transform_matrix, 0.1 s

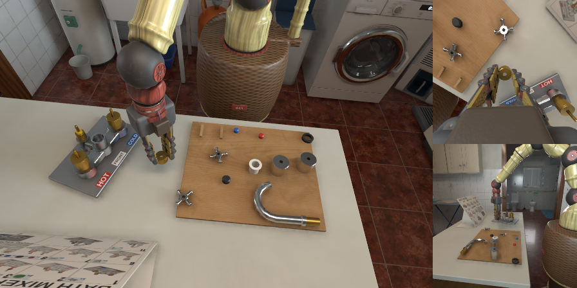R 562 -230 109, 0 1 -100, 65 -76 -1, 30. Camera 952 -96 686, -60 1 -80, -5 100 5
matrix: 0.756 0.655 -0.001 0.562 0.655 -0.756 0.011 -0.230 0.006 -0.009 -1.000 0.109; gripper: 0.030

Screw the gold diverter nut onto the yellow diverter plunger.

matrix: 0.494 0.870 0.000 0.544 0.870 -0.494 0.000 -0.292 0.000 0.000 -1.000 0.124; gripper: 0.019
